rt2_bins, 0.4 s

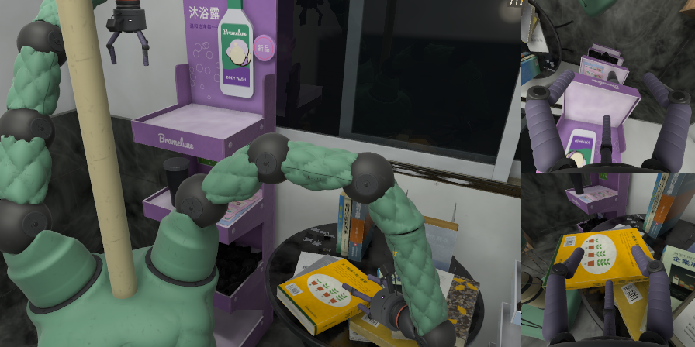R -39 -557 160, 94 16 -29, 29 -83 48, 76. L 490 -72 661, 0 0 -100, 0 100 0, 102. Camera -766 -97 875, 87 -24 -42, -27 -96 0

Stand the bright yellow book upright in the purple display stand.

0 131 130 95 131 111 125 64 128 128 128 128 128 128 0
